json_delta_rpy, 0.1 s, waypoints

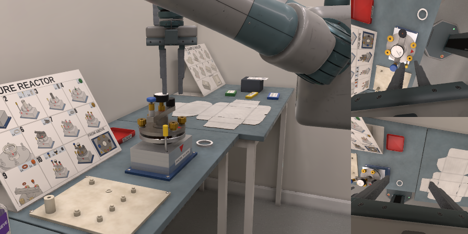R 591 -108 368, 0 0 -100, 0 -100 0, 128. L 437 187 234, 1 0 -100, -91 -41 0, 31. Base. Camera 42 1028 414, 40 -88 -27, -91 -41 -2

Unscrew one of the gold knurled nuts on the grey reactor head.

{"right": {"position": {"x": -0.2, "y": -0.3, "z": 0.7}}, "left": {"position": {"x": 0.6, "y": 0.3, "z": -22.8}, "rotation": {"roll": 0.2, "pitch": 0.2, "yaw": 1.0}}, "base": {"forward": 0.0, "left": 0.2, "turn_left": 0.0}}
